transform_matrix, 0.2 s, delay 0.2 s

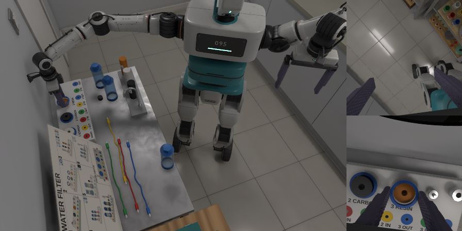R 337 -727 916, 0 0 -100, -85 -53 0, 61. L 325 297 1228, 0 0 -100, 0 -100 0, 128. Base. Camera 1058 -17 1962, -57 -11 -81, -20 98 0
right matrix: 0.531 -0.847 0.000 0.337 -0.847 -0.531 -0.002 -0.727 0.002 0.001 -1.000 0.916; gripper: 0.061
left matrix: 1.000 0.000 0.000 0.325 0.000 -1.000 0.000 0.297 0.000 0.000 -1.000 1.228; gripper: 0.128
base: 0.000 0.000 0.000

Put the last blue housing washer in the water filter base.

right matrix: 0.531 -0.848 0.001 0.337 -0.848 -0.531 0.000 -0.727 0.001 0.000 -1.000 0.898; gripper: 0.055
